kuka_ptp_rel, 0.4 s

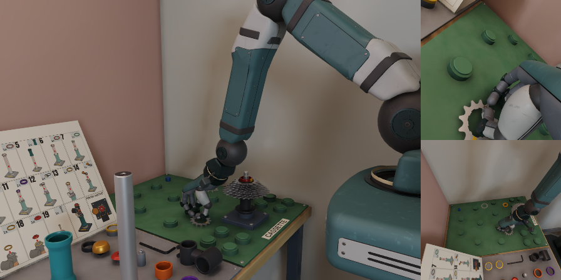R joints 8 43 122 -22 0, 558 -51 2, 0 0 -100, 99 -13 0, 1, tips 18 35 107, 20 56 107, 6 44 63. Torso joints 646. Base. Camera 4 632 405, 58 -79 -20, -81 -59 -1

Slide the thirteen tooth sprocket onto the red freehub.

PTP_REL {A1 0.00, A2 -0.52, A3 0.19, A4 0.33, A5 0.00}
GRIP(0.0)
